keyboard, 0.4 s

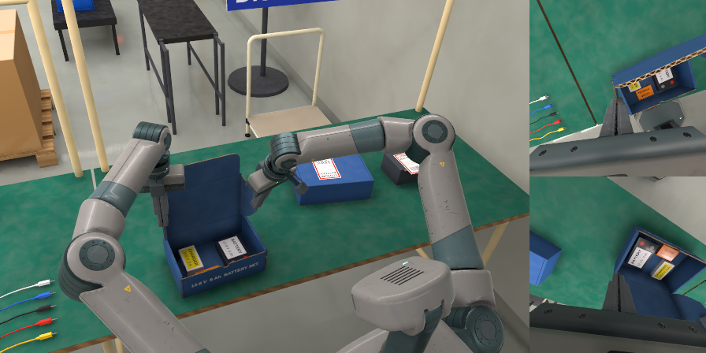R 14 894 962, -25 93 28, -76 0 -65, 2. L -230 871 860, 0 100 0, 99 0 16, 2. Base. Camera 1077, 3 64 77, 100 -4 0

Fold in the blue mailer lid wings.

R> a15 s10 i1 e15 x2 L> d15 f1 w5 i1 q15 x2
